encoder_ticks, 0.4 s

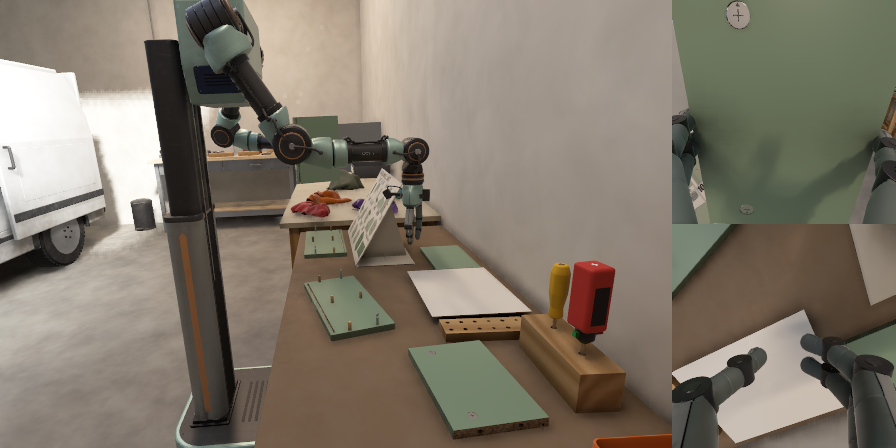R joints 24 -4 65 -4 -90 -63, 546 -205 141, -1 0 -100, 42 91 0, 30, tips 0 -24 146, 12 23 147, -12 23 147. L joints -33 29 120 117 -64 -7, 300 102 370, 22 -98 0, -98 -22 1, 126, tips 0 84 140, 12 -79 143, -12 -79 143. Torso joints 898. Base. Camera 280 -1235 458, 5 97 -25, 100 -7 -4
2326,2004,2789,2008,1026,1327,30,0,-24,146,12,23,147,-12,23,147,1670,2374,3408,3377,1324,1971,126,0,84,140,12,-79,143,-12,-79,143,898,0,0,2048

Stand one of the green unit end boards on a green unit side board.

2180,2014,2953,2016,1004,1499,108,0,-68,145,12,66,146,-12,65,147,1671,2374,3408,3377,1324,1972,126,0,52,150,12,-52,151,-12,-52,151,898,0,0,2048
